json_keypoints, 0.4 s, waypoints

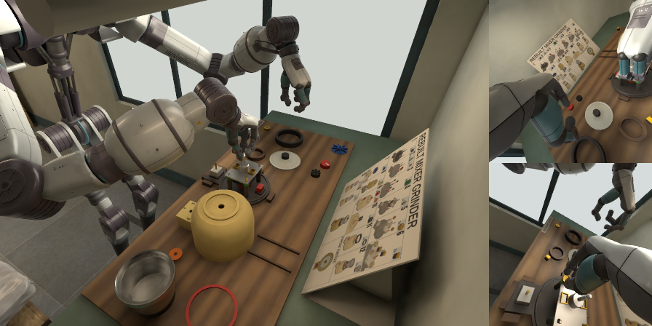R 666 85 127, 0 0 -100, 19 98 0, 5, tips 21 45 154, 33 70 155, 9 71 154. L 739 303 196, 0 0 -100, -87 50 1, 13, tips 24 -35 133, 26 -82 136, 9 -55 92. Base. Camera 1026 -508 629, -40 67 -62, 87 50 -2
{"right": {"points": [666.0, 85.4, 246.8, 663.5, 73.0, 126.8, 668.1, 97.3, 126.8], "thumb": [21.1, 45.4, 153.5], "index": [33.3, 70.4, 155.1], "middle": [8.6, 70.8, 153.9]}, "left": {"points": [739.7, 302.8, 316.1, 724.7, 311.5, 196.2, 753.7, 295.0, 196.1], "thumb": [23.9, -34.5, 133.3], "index": [25.6, -82.1, 135.6], "middle": [8.6, -54.6, 92.4]}, "base": [0.0, 0.0, 0.000]}

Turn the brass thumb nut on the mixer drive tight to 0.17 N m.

{"right": {"points": [664.3, 84.7, 240.7, 653.7, 77.9, 120.7, 674.6, 92.2, 120.7], "thumb": [21.5, 44.8, 153.3], "index": [33.3, 70.5, 155.1], "middle": [9.6, 71.5, 154.8]}, "left": {"points": [740.7, 302.9, 315.6, 725.5, 311.7, 195.7, 754.7, 295.1, 195.5], "thumb": [24.0, -34.2, 133.3], "index": [25.6, -82.7, 135.5], "middle": [8.6, -54.7, 92.6]}}
